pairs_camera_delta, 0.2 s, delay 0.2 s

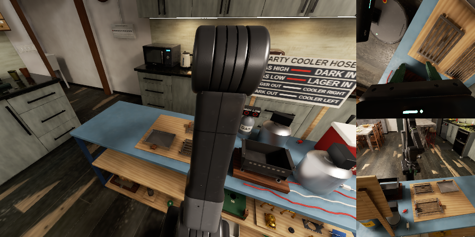R 184 126 698, 1 82 58, -30 -55 78, 55. Base. Camera 1517, 0 -81 -58

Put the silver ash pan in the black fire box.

position x=-92 y=-11 z=+38 rotation rx=+0.3 ry=-12.2 rz=-8.1 | base forward=+0 left=+0 turn_left=+0.0
